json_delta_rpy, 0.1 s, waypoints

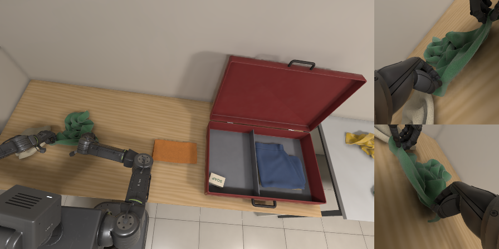R 486 138 844, 1 0 -100, 86 51 1, 0, tips 16 38 102, 15 51 105, 4 48 104, -11 44 103, -23 46 92. L 472 332 844, -2 0 -100, -98 17 2, 0, tips 13 -37 102, 15 -50 105, 3 -48 104, -11 -44 102, -23 -46 92. Base. Camera 105 -328 1965, 45 -7 -89, 7 -99 12

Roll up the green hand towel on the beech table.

{"right": {"position": {"x": -5.7, "y": -4.4, "z": 18.0}, "rotation": {"roll": -0.1, "pitch": 0.1, "yaw": -1.8}, "thumb": {"thumb_x": 1.2, "thumb_y": 20.6, "thumb_z": -12.1}, "index": {"index_x": 2.2, "index_y": -19.8, "index_z": -7.7}, "middle": {"middle_x": 0.0, "middle_y": -5.2, "middle_z": -2.9}, "ring": {"ring_x": 0.0, "ring_y": 0.1, "ring_z": -0.1}, "little": {"little_x": -0.1, "little_y": 0.0, "little_z": 0.0}}, "left": {"position": {"x": -2.0, "y": -0.1, "z": 18.0}, "rotation": {"roll": -0.2, "pitch": -1.1, "yaw": 0.0}, "thumb": {"thumb_x": 2.9, "thumb_y": -22.3, "thumb_z": -13.2}, "index": {"index_x": 1.5, "index_y": 17.4, "index_z": -7.5}, "middle": {"middle_x": 0.8, "middle_y": 6.3, "middle_z": -2.9}, "ring": {"ring_x": 0.0, "ring_y": -0.2, "ring_z": 0.0}, "little": {"little_x": 0.3, "little_y": -0.2, "little_z": 0.0}}, "base": {"forward": 0.2, "left": -0.1, "turn_left": 0.0}}
